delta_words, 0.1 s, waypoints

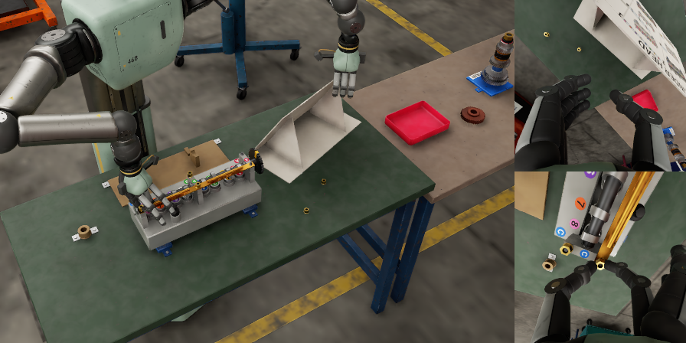R -336 1272 1104, 2 100 1, 86 -1 -52, 8, tips 0 -14 144, 23 98 132, 0 12 146, -23 99 132. L 263 1121 1451, 0 100 -1, 13 1 99, 28, tips 0 24 145, 23 -22 146, 0 -22 146, -23 -23 147. Base. Camera 1438, 0 72 70, 100 0 0

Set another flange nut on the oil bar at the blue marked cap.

R down 1 cw 6 close 8t500511495i500500500m500484492r500500500 L right 0 ccw 1 open 1t500500500i500500500m500499500r500500500 B501500500
